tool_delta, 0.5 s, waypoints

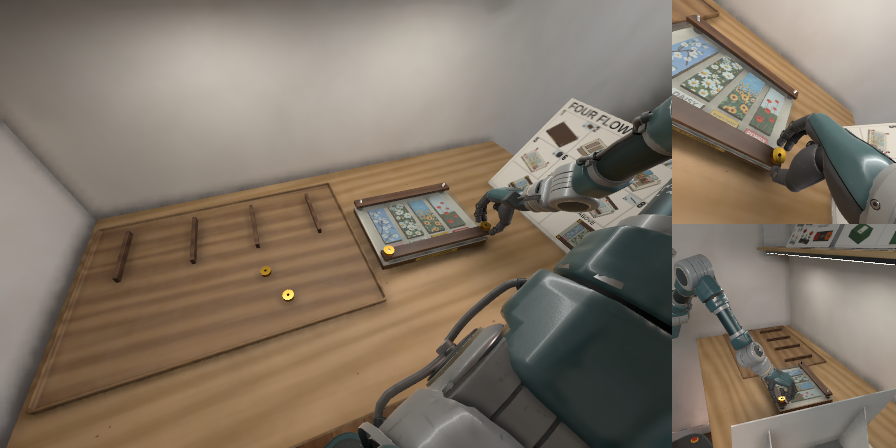R 386 491 468, 0 100 -1, -21 0 98, 31, tips 16 24 124, 24 69 125, 7 70 125, -10 40 66, -22 39 59. Base. Head -38 46. Camera 559, 0 72 69, 100 0 0

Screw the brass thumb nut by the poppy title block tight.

R502498500500500414501t500499499m500499500r500500499l500500500 B500500500
